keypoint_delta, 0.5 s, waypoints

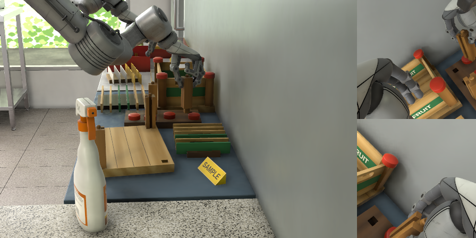R 31 393 1480, 4 100 0, 95 -3 32, 23, tips 16 32 134, 26 70 135, 8 71 135, -11 45 61. L -133 326 1649, 1 100 -1, -100 1 -9, 41, tips 14 -22 134, 26 -79 136, 7 -79 135, -11 -44 71. Base. Camera 1336, 0 33 94, 100 -1 0

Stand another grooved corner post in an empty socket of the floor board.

R480496380519500496476501510t505541480i497478492m498478490r500502499 L542538404499500503508499501t500500500i500500500m500500500r500500499 B500500500
